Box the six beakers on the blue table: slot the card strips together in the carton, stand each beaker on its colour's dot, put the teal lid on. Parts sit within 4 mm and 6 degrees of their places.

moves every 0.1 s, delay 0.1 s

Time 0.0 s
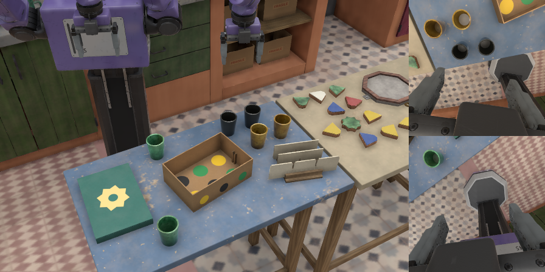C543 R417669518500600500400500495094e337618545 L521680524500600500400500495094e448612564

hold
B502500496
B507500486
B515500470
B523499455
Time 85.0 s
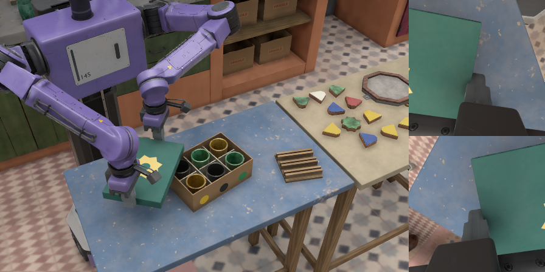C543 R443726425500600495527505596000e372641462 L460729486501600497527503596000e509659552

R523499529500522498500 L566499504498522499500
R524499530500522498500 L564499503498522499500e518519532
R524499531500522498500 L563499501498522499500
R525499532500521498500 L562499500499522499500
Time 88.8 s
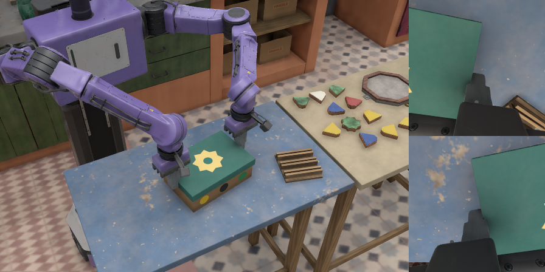C543 R469737450499600500580501560000e395649472 L520737489500600500580500560000e521675572

R492470494 L507470507e501490508
R492456498 L503456507e501486508
R488449501500500500540 L501449512500500500540
R477451506500500500540 L500452523500500500540
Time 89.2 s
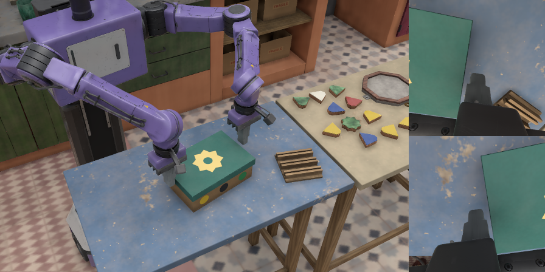C543 R467731448500600500580500560000e392645471 L522730491499600500580501560000e521673575

R466460509500500500540 L500460535500500500540
R463471510500500500540 L500472538500500500540
R467480509501500500540 L500480534501500500540
R478489507501500501514 L500489522501500500526
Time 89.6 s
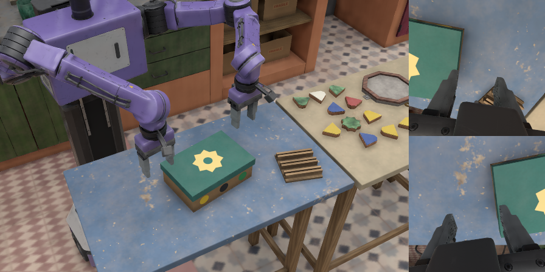C543 R458717450500600500580500560080e382634472 L522717499499600499580501560068e522667583

hold
L500499504
hold
R500500500500500500500 L500500501
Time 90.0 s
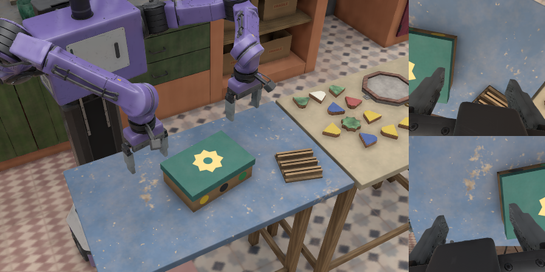C543 R453714452500600500580500560094e377631472 L522714504500600500580500560094e523666588

hold
hold
hold
hold
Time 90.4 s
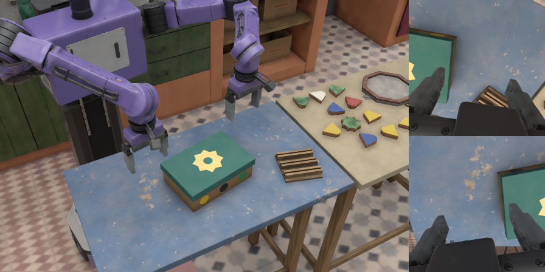C543 R453714452500600500580500560094e377631472 L522714505499600500580500560094e523666588

hold
hold
hold
hold
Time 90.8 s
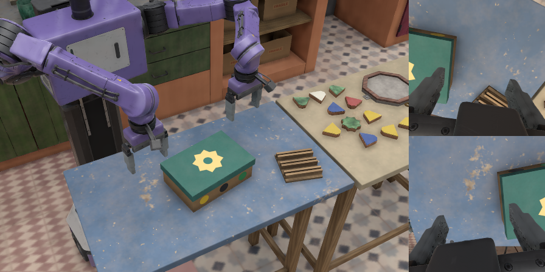C543 R453714452500600500580500560094e377631472 L522714505499600500580500560094e523666588

hold
hold
hold
hold
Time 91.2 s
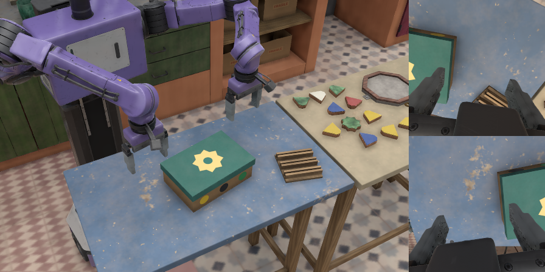C543 R453714452500600500580500560094e377631472 L522714505499600500580500560094e523666588

done
